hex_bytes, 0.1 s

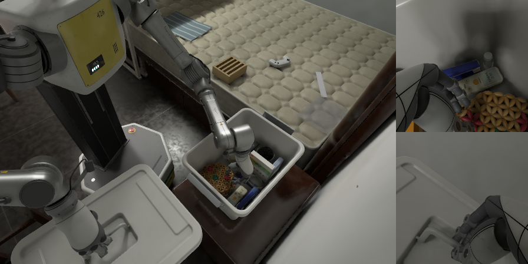R -238 644 146, 0 100 0, 63 0 -78, 3, tips 17 40 134, 26 59 136, 6 59 135, -11 47 60. L 154 911 458, -42 90 11, -72 -40 57, 24, tips 15 -31 135, 26 -70 136, 7 -71 136, -11 -43 72. Base. Camera 993, 1 79 61, 100 -1 0

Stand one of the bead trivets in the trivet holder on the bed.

800800800800800800FFF8008008008008008008008008008008008008148377C97B58AE862CCF800800800800800800800800800800800800800800800
